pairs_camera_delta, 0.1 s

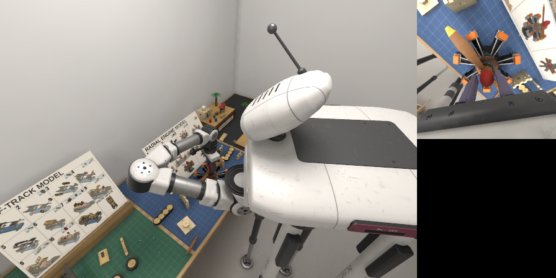R 14 143 1071, 5 76 65, -48 -55 68, 39. Base. Camera 965, -3 -76 -65

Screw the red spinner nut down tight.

position x=+0 y=+0 z=+0 rotation rx=+0.0 ry=+0.2 rz=+0.2 grip=-6 | base forward=+0 left=+0 turn_left=+0.0
